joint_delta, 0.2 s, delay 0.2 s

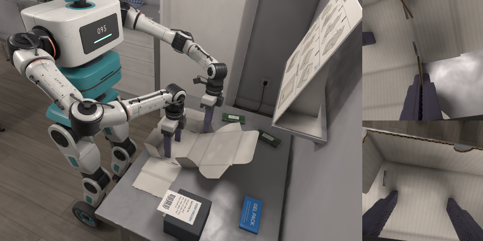R joints 71 19 -86 83 72 -86 62, 478 -59 15, 0 0 -100, -4 100 0, 89. L joints 69 18 -71 64 74 -85 38, 569 85 44, 1 -18 -98, 6 98 -17, 2. Torso joints 393. Base. Camera 770 -697 741, -29 71 -64, 91 42 5

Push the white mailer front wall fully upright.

R489497493487493514493501 L438635444841255618712498 B500500500
